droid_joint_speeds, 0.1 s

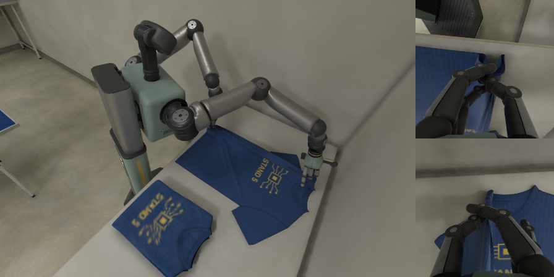R joints 108 5 113 75 52 19 -19, 576 -630 87, 11 -29 -95, -92 -39 1, 0, tips 0 -6 144, 23 -21 135, 0 12 147, -23 78 145. L joints 122 -4 -114 115 -54 17 51, 363 -69 72, 2 0 -100, 93 37 1, 0, tips 0 -1 142, 23 10 140, 0 -17 148, -23 7 143. Torso joints 625. Base. Camera -225 -767 942, 43 53 -74, 82 -56 7

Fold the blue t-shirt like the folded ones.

[0.14, -0.08, -0.17, 0.29, 0.12, -0.05, -0.18, 1.00, 0.000, 0.000, 0.000, 0.000, 0.000, 0.000, 0.000, 0.000, 0.000, 0.000, 0.000, 0.000, 0.07, 0.01, 0.11, 0.09, -0.04, 0.05, 0.11, 1.00, 0.000, 0.000, 0.000, 0.000, 0.000, 0.000, 0.000, 0.000, 0.000, 0.000, 0.000, 0.000, 0.000, 0.000, 0.000, 0.00]
